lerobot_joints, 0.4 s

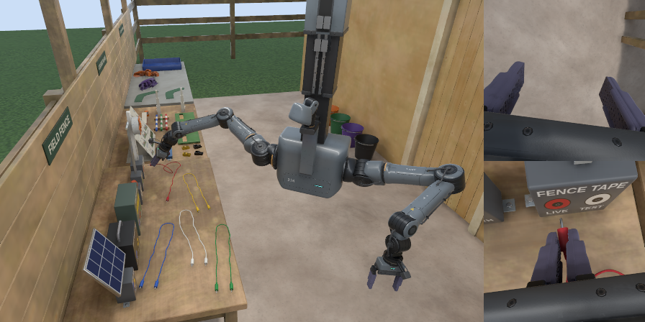R joints 66 130 -94 74 -37 7 -82, 28 -943 90, 21 -56 -80, -81 -56 18, 12. L joints -28 111 15 124 -60 4 -24, 395 402 23, 14 -6 -99, 37 -92 11, 94. Torso joints 327. Base. Camera 1463 249 1127, -80 -34 -50, -39 92 0
{"right_j1.pos": 65.9, "right_j2.pos": 130.3, "right_j3.pos": -93.9, "right_j4.pos": 74.5, "right_j5.pos": -36.6, "right_j6.pos": 7.3, "right_j7.pos": -82.2, "right_grip.pos": 13, "left_j1.pos": -28.4, "left_j2.pos": 110.7, "left_j3.pos": 15.4, "left_j4.pos": 123.5, "left_j5.pos": -59.7, "left_j6.pos": 4.1, "left_j7.pos": -24.1, "left_grip.pos": 100, "t1.pos": 326.8, "forward.pos": 0.0, "left.pos": 0.0, "turn_left.pos": 0.0}

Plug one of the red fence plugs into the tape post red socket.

{"right_j1.pos": 66.3, "right_j2.pos": 129.1, "right_j3.pos": -94.8, "right_j4.pos": 73.2, "right_j5.pos": -35.9, "right_j6.pos": 7.4, "right_j7.pos": -82.4, "right_grip.pos": 0, "left_j1.pos": -28.4, "left_j2.pos": 110.7, "left_j3.pos": 15.5, "left_j4.pos": 123.5, "left_j5.pos": -59.7, "left_j6.pos": 4.1, "left_j7.pos": -24.1, "left_grip.pos": 100, "t1.pos": 326.7, "forward.pos": 0.1, "left.pos": 0.2, "turn_left.pos": 0.0}
